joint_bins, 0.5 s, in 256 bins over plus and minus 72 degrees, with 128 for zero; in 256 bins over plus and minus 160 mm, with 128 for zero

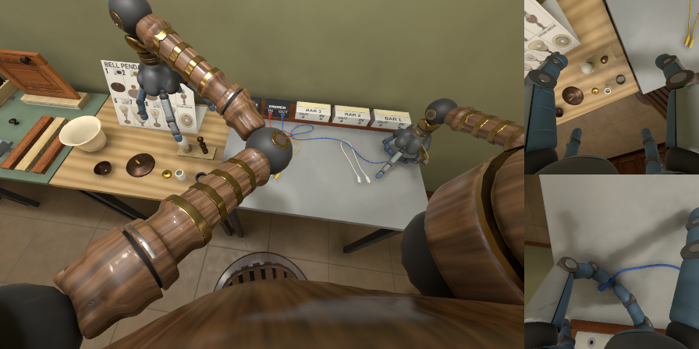R joints 90 82 -115 93 78 -64 -27, 503 -690 9, 3 -3 -100, 82 57 0, 19, tips 0 -19 163, 146 0 157, 0 19 163, -145 0 158. L joints -53 69 69 107 -74 -116 44, 657 165 287, 0 0 -100, 0 -100 0, 195, tips 0 110 179, 110 0 179, 0 -110 179, -110 0 179. Torso joints 423. Base. Camera 100 -17 799, 47 -8 -88, -18 -98 0

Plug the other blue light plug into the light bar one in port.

128 127 127 127 127 128 128 10 128 133 128 128 128 128 128 123 128 128 128 128 128 128 128 128 128 128 128 255 128 128 128 128 128 128 128 128 128 128 128 128 128 128 128 128
